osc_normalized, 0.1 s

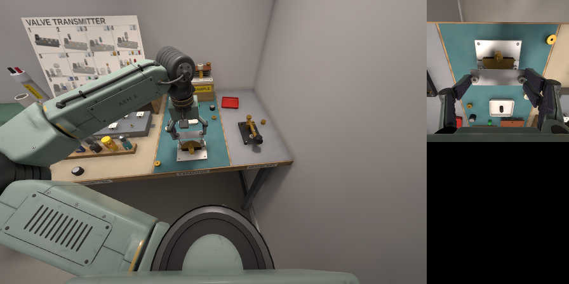R 603 84 98, 9 1 -100, -10 100 0, 99. Base. Camera 233 -1 482, 64 -1 -76, -1 -100 0

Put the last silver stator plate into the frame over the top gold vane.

[0.002, 0.000, -0.010, 0.000, 0.000, 0.000, -0.42, 0.000, 0.000, 0.000]
